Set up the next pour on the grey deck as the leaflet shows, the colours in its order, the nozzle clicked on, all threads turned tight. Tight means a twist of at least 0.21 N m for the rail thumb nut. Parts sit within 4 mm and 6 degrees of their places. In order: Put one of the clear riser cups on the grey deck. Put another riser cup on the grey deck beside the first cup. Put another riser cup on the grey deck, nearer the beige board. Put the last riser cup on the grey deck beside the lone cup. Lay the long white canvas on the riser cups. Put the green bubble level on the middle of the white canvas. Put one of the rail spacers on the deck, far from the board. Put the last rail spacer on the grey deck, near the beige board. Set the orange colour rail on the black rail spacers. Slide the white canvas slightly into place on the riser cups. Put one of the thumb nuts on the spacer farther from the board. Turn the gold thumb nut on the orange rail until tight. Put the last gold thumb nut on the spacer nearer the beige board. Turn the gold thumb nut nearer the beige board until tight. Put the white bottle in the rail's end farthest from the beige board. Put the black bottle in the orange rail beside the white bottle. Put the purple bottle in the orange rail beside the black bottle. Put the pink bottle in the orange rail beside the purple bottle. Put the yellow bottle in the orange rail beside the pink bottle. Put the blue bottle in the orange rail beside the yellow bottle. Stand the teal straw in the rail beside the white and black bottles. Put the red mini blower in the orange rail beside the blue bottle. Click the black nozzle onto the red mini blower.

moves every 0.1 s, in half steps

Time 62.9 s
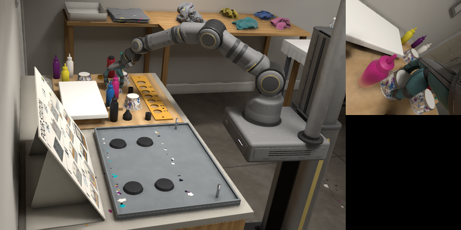C526 R455673655500600500407500536052t513507605i518571605m503571606e546599614

R500458500
R500422500
R500388500
R501366497
R501352491
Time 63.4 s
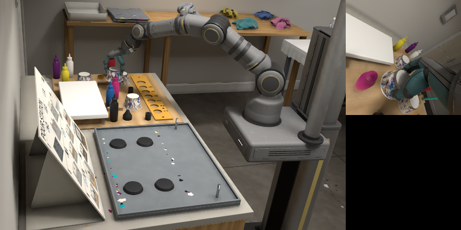C526 R455656654500600500407500536051t513507604i518570605m503570605e548594613

R507356474499496498500
R512366448499490498500
R518394415499482498500
R526430386500476500500
R531468367500472500500
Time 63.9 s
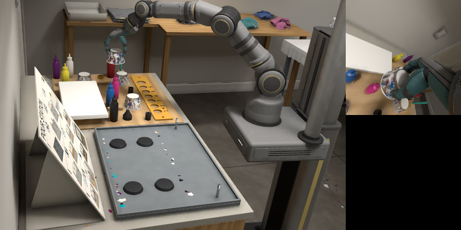C526 R458634641500600500404500528051t513507604i518570605m503570605e555584608

R534496358500470500500
R533510354499470498500
R532518352499470498500
R534520351499470498500
R534520351500470500500
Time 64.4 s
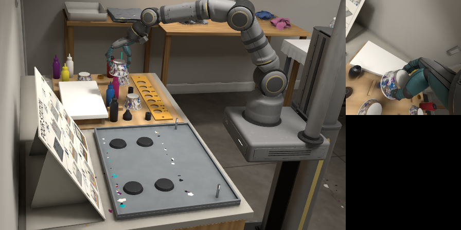C526 R465636613500600500400500508051t513507604i518570605m503570605e565575599

R534518351500470500500
R533518354499470498500
R533520354499470498500
R534520353499470498500
R534520353498470501500
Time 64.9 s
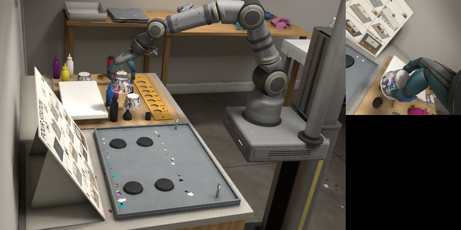C526 R471640584500600501401500488051t513507604i518570605m503570605e572572593

R534518353500470500500
R533520354500470500500
R532520352499470498500e502506462
R533520354497470499500e499508460
R534520353497470499500
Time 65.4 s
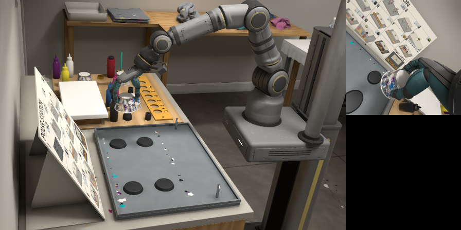C526 R478644556500600500405500468051t513507604i518570605m503570605e573572587

R534518353498470501500
R534518353500470500500
R533520354500468500500
R533520354500468500500
R533520354500470500500
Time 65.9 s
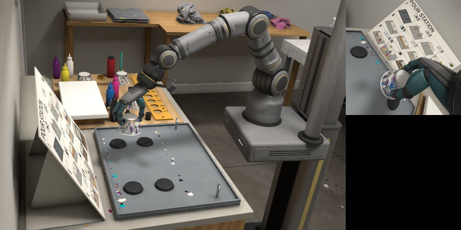C526 R484648527500600501414501449051t513507604i518570605m503570605e571576579

R533518354498470501500
R534518353498470501500
R534520353498470501500
R532532363498472501500
R529554377498474501500
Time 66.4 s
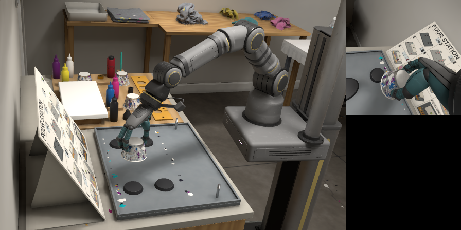C526 R491653499500600501425501434051t513507604i518570605m503570605e567585568

R522574408498480501500
R514584443
R505570474
R502544493
R500520500
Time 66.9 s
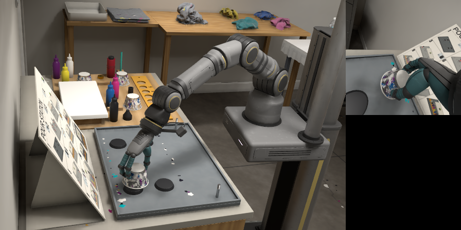C526 R493666489500600500430500428051t513507604i518570605m503570605e564594561

hold
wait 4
R499498503
R500496504
hold
hold
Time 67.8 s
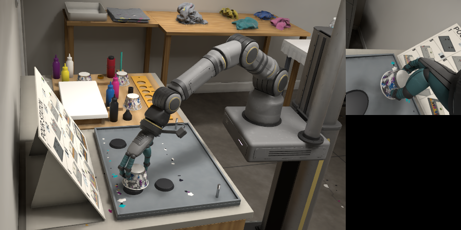C526 R493666489500600500430500428051t513507604i518570605m503570605e563594561

R499498503
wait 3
R494506502
R490514502
R490524502
R494530500
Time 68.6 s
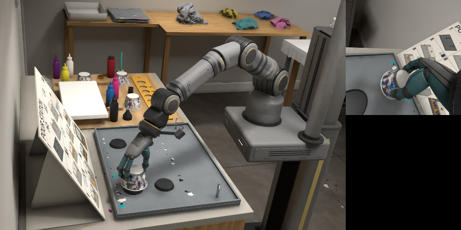C526 R492668489500600500430500429051t513507604i518570605m503570605e562596561

R498528501
R499522503
hold
hold
hold
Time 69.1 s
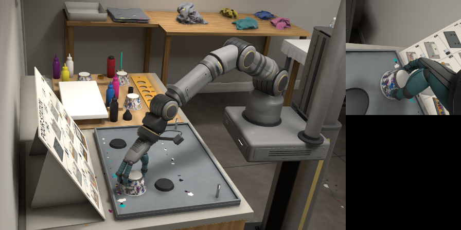C526 R491672489500600500430500428051t513507604i518570605m503570605e562597560

hold
Rt500505500i499496500m500498500
Rt500499500i500499500m500499500
Ri500501500m500501500
Rt500499500i500502500m500502500
Rt500499500i500503500m500503500
Rt500498500i500503500m500503500
Rt500493500i500507500m500507500
R500498500t500495500
hold
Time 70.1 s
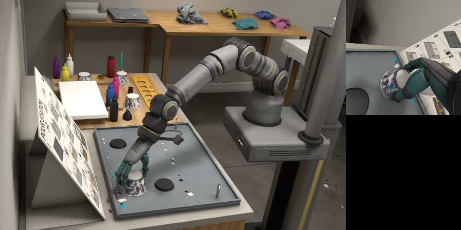C526 R491672489500600500430500428066t513500604i518578605m503578605e562597560

hold
hold
hold
R500482504
R500450506
R501426525500506500500
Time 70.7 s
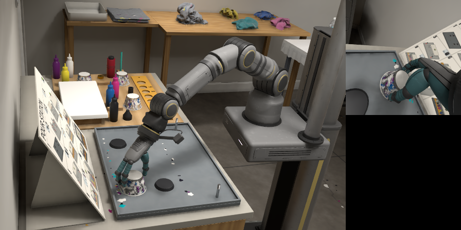C526 R492670489500600500430500428067t513499604i518579605m503579605e562596560

R503416561500514500500
R505432599502522499500
R505456631499528498500
R502478647501532497500
R500492657499534498500
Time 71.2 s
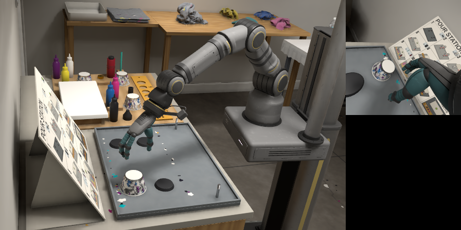C526 R492658506500600500421500438067t513499604i518579605m503579605e569582569

R495498661502536499500
R492500660502536499500
R490500661502536499500
R488500660502534499500
R485500659499534498500
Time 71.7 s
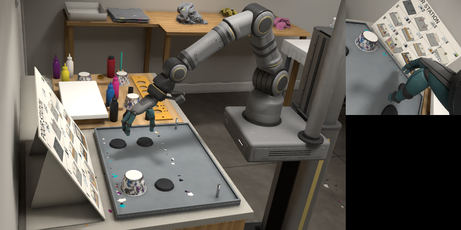C526 R491658537500600500409500458067t513499604i518579605m503579605e575573580

R483500659499534498500
R483500657500534500500
R481500658502534499500
R480500656502534499500
R478500657502534499500
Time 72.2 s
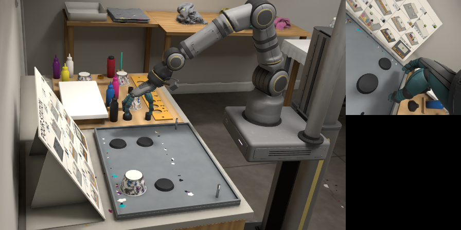C526 R487658567500600500402500480067t513499604i518579605m503579605e578570589

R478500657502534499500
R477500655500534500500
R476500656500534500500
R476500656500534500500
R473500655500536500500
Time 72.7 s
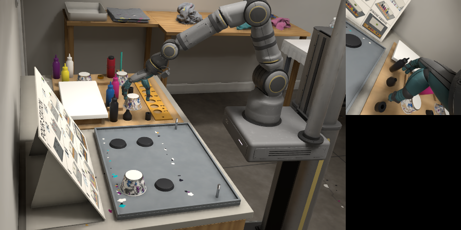C526 R483658597500600500400500503067t513499604i518579605m503579605e576570596

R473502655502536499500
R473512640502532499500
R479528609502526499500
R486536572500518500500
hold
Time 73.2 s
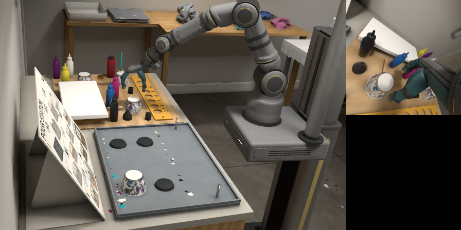C526 R478661622501600500403501523067t513499604i518579605m503579605e569573600

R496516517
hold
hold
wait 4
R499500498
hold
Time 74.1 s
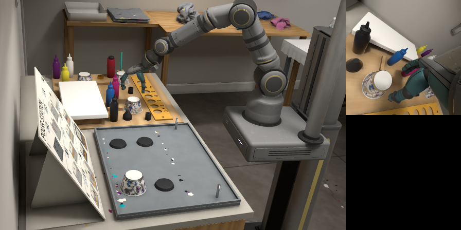C526 R478663624501600500403501525067t513499604i518579605m503579605e567574601

hold
hold
R502498484
R506498467501500502500
R508498456
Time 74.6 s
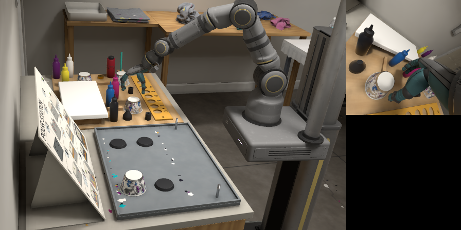C526 R478663621500600500403500525067t513499604i518579605m503579605e567574600

R510500455
R507502469
R503500481
R502500493
hold
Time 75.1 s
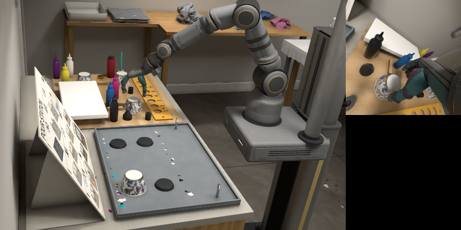C526 R480663616500600500403500525067t513499604i518579605m503579605e569573596

hold
hold
R500520500
R498540501
R501558502
R499558503
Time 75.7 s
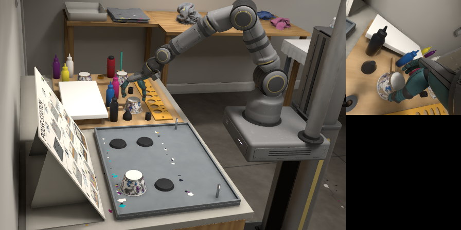C526 R480669616500600500403500525067t513499604i518579605m503579605e567574597

R501542502
R500524500
hold
hold
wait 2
Rt500506500i500493500m500495500
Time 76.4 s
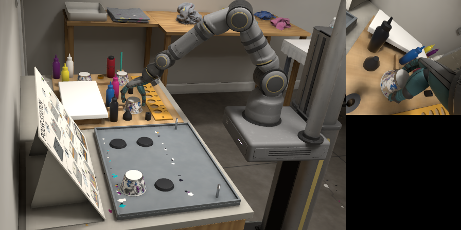C526 R480673616500600500403500525067t513499604i518579605m503579605e564576598

hold
Rt500506500i500493500m500495500
Rt500505500i500494500m500495500
Rt500505500i500494500m500495500
Rt500501500i500499500m500495500
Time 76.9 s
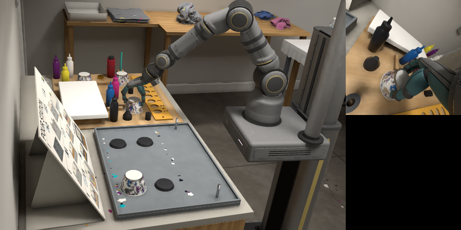C526 R480673616500600500403500525054t513505604i518571605m503572605e564576598

Rm500498500
Rt500505500i500497500m500499500
Rt500510500i500494500
Rt500514500i499492500m500498500
R500484500t501512500m500497500
R500456500t501512499i499491499m500496499
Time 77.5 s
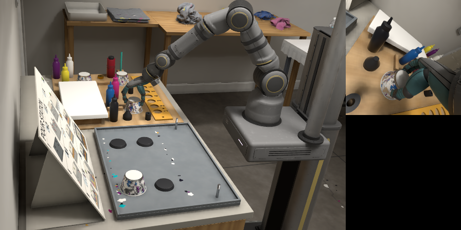C526 R480673616500600500403500525051t513507605i518570605m503571606e564576598

R502426488500496500500m500495499
R505402468500490500500e554470479
R512410437500482500500i500492500e558470477
R518438403500474500500e551476478
R522472377499468498500e541484479
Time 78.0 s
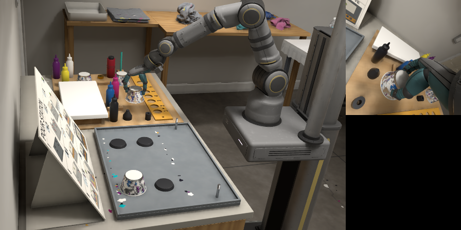C526 R481658608500600500401500517050t513507604i518569605m503570605e574571594

R525494363499464498500
R528504358499464498500
R530506357500466500500
R531506356500466500500
R534506358500468500500
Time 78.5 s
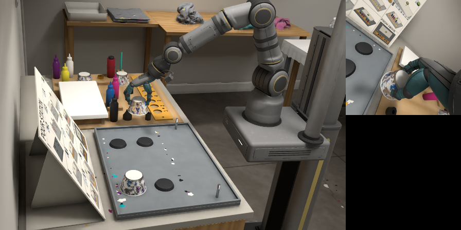C526 R486658581500600500400500494050t513507604i518569605m503570605e579569590

R535508359500468500500
R537508359500468500500
R539508360497468499500
R541506359497468499500
R544506360497468499500
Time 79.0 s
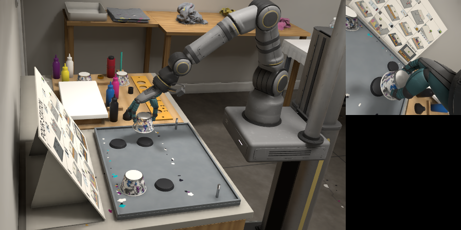C526 R494659554500600500404500473050t513507604i518569605m503570605e581570584

R546508361500466500500
R549508362500466500500
R549508362500466500500
R549508362500466500500
R549508362498464501500
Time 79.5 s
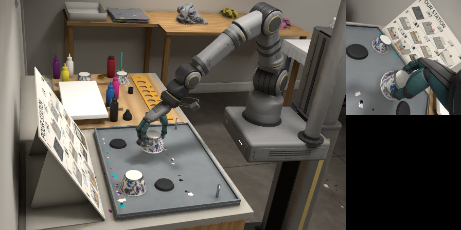C526 R503661527500600501412500452050t513507604i518569605m503570605e581572577

R549508362497462499500
R548508365497460499500
R543514375499464498500
R534524396500470500500
R523528428500478500500
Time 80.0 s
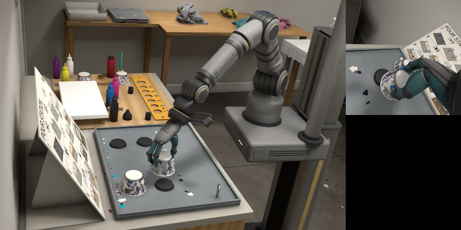C526 R512663501501600501426501432050t513507604i518569605m503570605e578578569

R512520461
hold
hold
hold
R499500503498500501500
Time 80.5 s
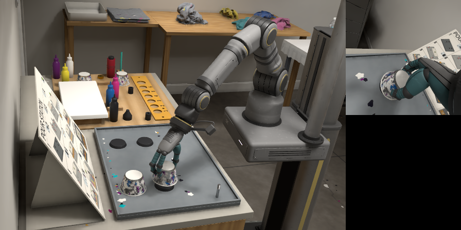C526 R513666496500600501430501428050t513508604i518569605m503570605e576580566

hold
hold
hold
R500504500497500497500t499511499m500497500
R500512500494500496500
R500522500
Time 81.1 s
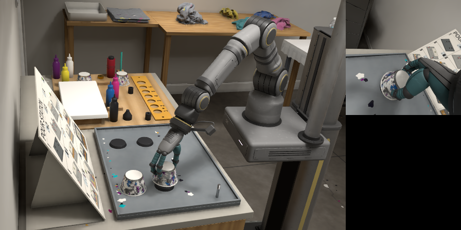C526 R514667496501600499431500428050t512508604i518569605m503570605e575580567

R499530503495500498500
R501528502
R499520503t502511499
hold
R499504503
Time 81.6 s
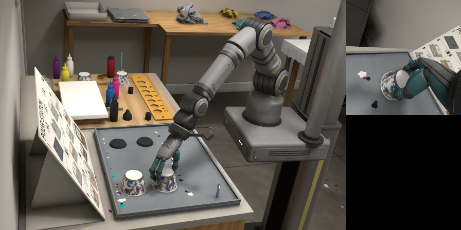C526 R514671496502600497431499428050t512508604i518569606m503570605e573582566

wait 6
R499498503
hold
hold
Rt500506500i500496500m500498500
Rt499500500i500499500m500499500
Rt500499500i500501500m500501500
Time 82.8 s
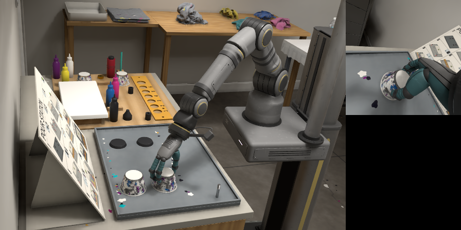C526 R514671496502600497431499428051t512507604i518570606m503570606e573582567

Rt500499500i500502500m500502500
Rt500499500i500503500m500503500
Rt500498500i500503500m500503500
Rt501493500i500507500m500507500
Rt501494500
hold
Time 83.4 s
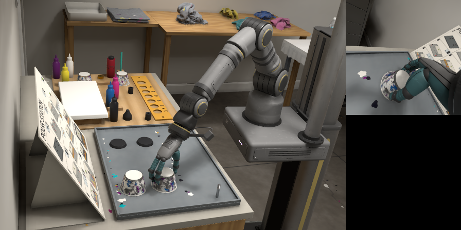C526 R514671496502600497431499428065t513500604i518578606m503578606e573582567

Rt500499500
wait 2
R498484505
R497456508
R485438527500506500500
R467432558500512500500
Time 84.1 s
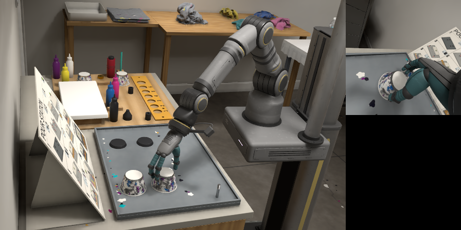C526 R513667497502600497430499428067t513499604i518579606m503579606e574580568

R452444590502520499500
R441456612502524499500
R436464620502526499500
R435470625502526499500
R435472625502526499500
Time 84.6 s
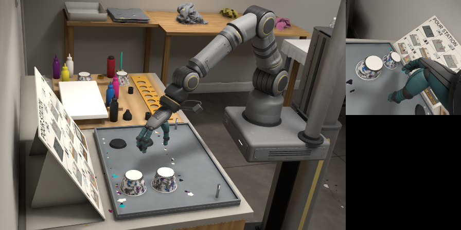C526 R503658516501600497420499439067t513499604i518579606m503579606e576574578

R436472626500526500500
R438472626500526500500
R440472627500526500500
R440470627502526499500e502490527
R441472629502526499500
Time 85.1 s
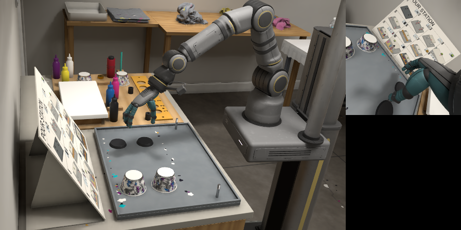C526 R491653540501600497411500454067t513499604i518579606m503579606e576571586

R444472625503526501500
R446474620503526501500
R457480599503520501500
R472486565500514500500
R486494531500506500500
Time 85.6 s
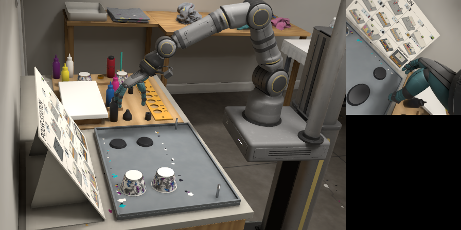C526 R481648561500600498405500468067t513499604i518579606m503579606e575571590

R495498510
hold
hold
hold
B501497501
B503487502
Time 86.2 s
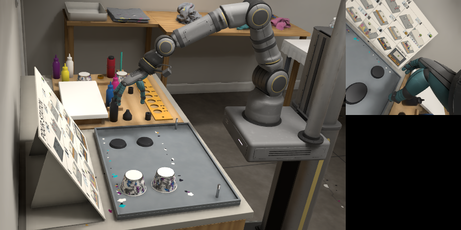C526 R481648563500600498405500469067t513499604i518579606m503579606e575571590

B505473504
B508459506
B511449508
B513441510
B514436511
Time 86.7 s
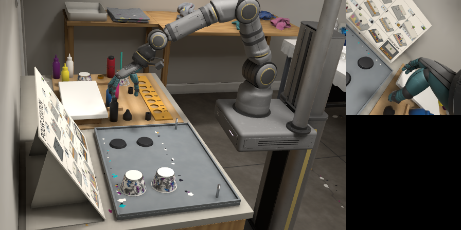C526 R473648579500600498406500467067t513499604i518579606m503579606e567571608

B514435511
B513438510
B511445509
B509455507
B507468505
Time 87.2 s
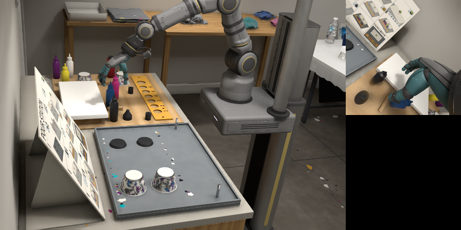C526 R461648601501600498407500464067t513499604i518579606m503579606e554571634

B504482503
hold
hold
hold
hold
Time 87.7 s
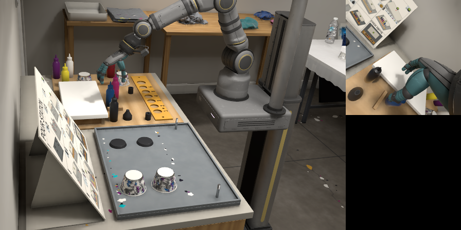C526 R460648604500600498407500463067t513499604i518579606m503579606e552571637

R497500508
R489502537500508500500
R481504572500514500500
R474506609500522500500
R472508631500524500500
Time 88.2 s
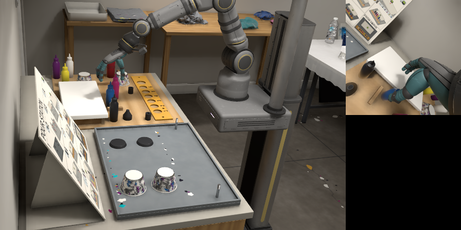C526 R458648612500600498405500469067t513499604i518579606m503579606e552571639

R475508643502526499500
R480508650502526499500
R489510651502528499500
R495510650503528501500
R503510649503528501500
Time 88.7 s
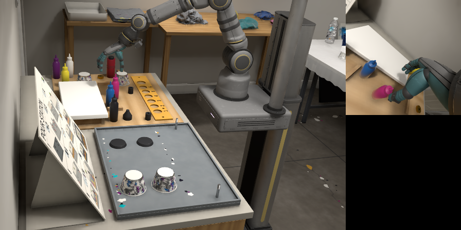C526 R454650640500600499401500486067t513499604i518579606m503579606e550571645

R509510649503526501500
R516510649502526499500
R521512646500526500500
R527524638500526500500
R528538625500524500500
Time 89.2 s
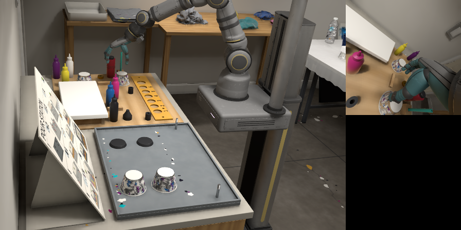C526 R457653669500600499400500504067t513499604i518579606m503579606e550570652

R523556590502518499500
R514566552
R507554523
hold
R501512502
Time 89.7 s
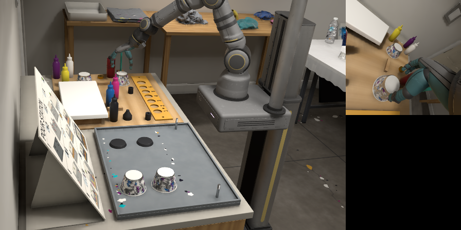C526 R460663680500600500401500511067t513499604i518579606m503579606e547573657

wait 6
R499500498
hold
hold
hold
R502518499
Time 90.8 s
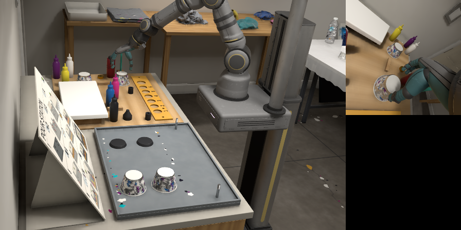C526 R460663680500600500401500512067t513499604i518579606m503579606e547573657

R504536499
R504556500
R502560499
R502546499
hold
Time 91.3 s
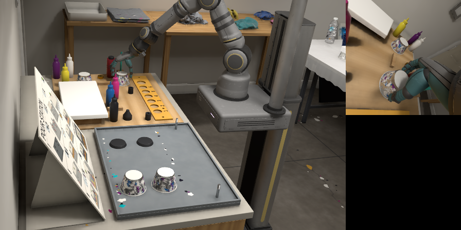C526 R460672680500600500401500512067t513499604i518579606m503579606e544575661

hold
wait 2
Rt500504500i500498500m500498500
Rt500506500i500496500m500495500
Rt500506500
Rt500506500i500496500m500495500
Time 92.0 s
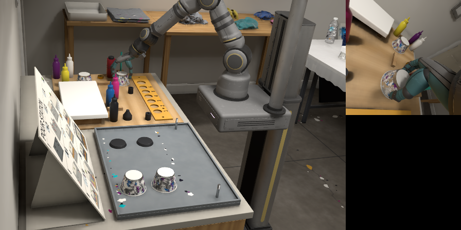C526 R461673680500600500401500512059t513504604i518575606m503575606e544575662

Rt500506500i500496500m500495500
Rt500505500i500496500m500495500
Rt500501500i500501500m500500499
Rt500505500i500499500m500499499
Rt500510500i500496500m500498500
Rt500512500i500493500m501496500
